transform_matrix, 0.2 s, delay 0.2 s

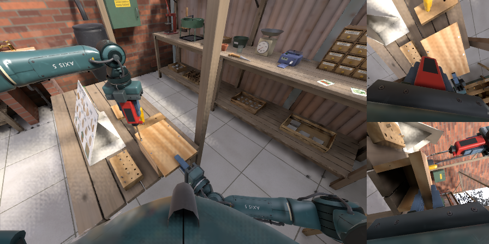R 404 24 129, 78 63 0, 0 0 100, 18. L 500 198 308, -1 0 -100, 0 -100 0, 42. Base. Head 0 44. Camera 112 0 634, 72 0 -70, 0 -100 0
right matrix: -0.631 0.001 0.776 0.404 0.776 0.001 0.631 0.024 0.000 1.000 -0.002 0.129; gripper: 0.018
left matrix: 1.000 0.002 -0.006 0.500 0.002 -1.000 -0.004 0.198 -0.006 0.004 -1.000 0.308; gripper: 0.042
base: 0.000 0.000 0.000
head: 0.000 0.768

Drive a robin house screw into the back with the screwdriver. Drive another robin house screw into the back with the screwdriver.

right matrix: -0.631 0.007 0.775 0.404 0.775 0.007 0.631 0.024 -0.001 1.000 -0.010 0.129; gripper: 0.000
left matrix: 1.000 0.002 -0.006 0.501 0.002 -1.000 -0.004 0.199 -0.006 0.004 -1.000 0.304; gripper: 0.032
